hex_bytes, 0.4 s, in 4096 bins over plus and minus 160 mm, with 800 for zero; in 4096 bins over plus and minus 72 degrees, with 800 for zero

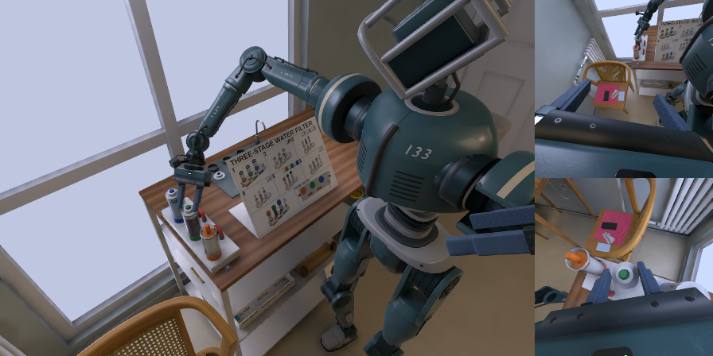R -286 706 717, -20 77 -61, -95 1 32, 46. L 243 319 262, -70 60 39, 67 38 63, 110. Base. Camera 882, -3 64 77, 100 4 0

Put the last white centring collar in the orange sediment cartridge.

8A98186287F0801816948800800800800800800000800800800
